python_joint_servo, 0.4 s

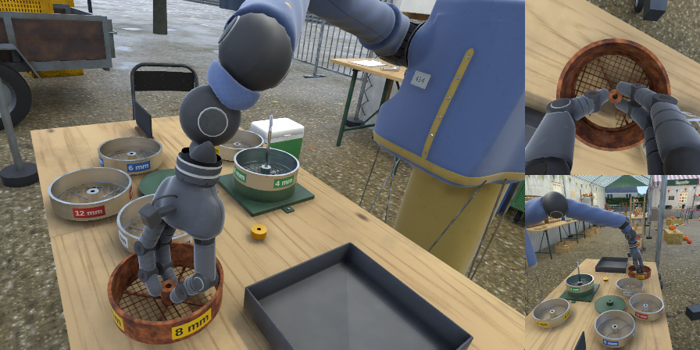R joints 108 -11 -123 57 -59 23 -134, 965 246 50, 23 6 -97, 46 -88 5, 9, tips 0 -16 175, 15 16 177, -15 15 177. Torso joints 509. Camera 1049 622 445, -45 -76 -46, -88 46 9
arm.servo_j([1.884, -0.200, -2.154, 0.993, -1.027, 0.394, -2.335])
arm.gripper.move(0.009)
arm.move_thumb(0.000, -0.016, 0.175)
arm.move_index(0.015, 0.016, 0.177)
arm.move_middle(-0.015, 0.015, 0.177)
torso.move(0.509)

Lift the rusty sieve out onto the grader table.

arm.servo_j([1.859, -0.199, -2.164, 1.001, -1.005, 0.361, -2.330])
arm.gripper.move(0.000)
arm.move_thumb(0.000, -0.015, 0.174)
arm.move_index(0.015, 0.015, 0.176)
arm.move_middle(-0.015, 0.014, 0.176)
